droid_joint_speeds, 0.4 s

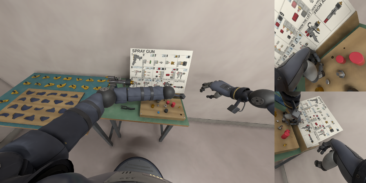R joints 52 85 -62 111 85 -24 -18, 546 -362 972, 41 1 -91, 72 61 33, 30, tips 15 24 125, 24 69 126, 6 69 125, -10 40 66, -22 39 59. L joints 68 -3 -88 74 29 -88 77, 567 -88 842, 0 17 -99, -100 -3 0, 4, tips 18 -33 106, 18 -61 108, 7 -43 74, -10 -40 66, -22 -39 59. Torso joints 684. Base. Camera 129 9 1394, 67 8 -74, 12 -99 0

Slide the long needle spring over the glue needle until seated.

[0.00, 0.00, 0.00, 0.00, 0.00, 0.00, 0.00, 0.69, 0.000, 0.000, 0.000, 0.000, 0.000, 0.000, 0.000, 0.000, 0.000, 0.000, 0.000, 0.000, 0.000, 0.000, 0.000, -0.01, 0.00, -0.01, -0.01, -0.01, 0.01, 0.00, 1.00, 0.000, 0.000, 0.000, 0.000, 0.013, 0.000, 0.000, 0.000, 0.000, 0.000, 0.000, 0.000, 0.000, 0.000, 0.000, 0.000, 0.000, 0.000, 0.000]
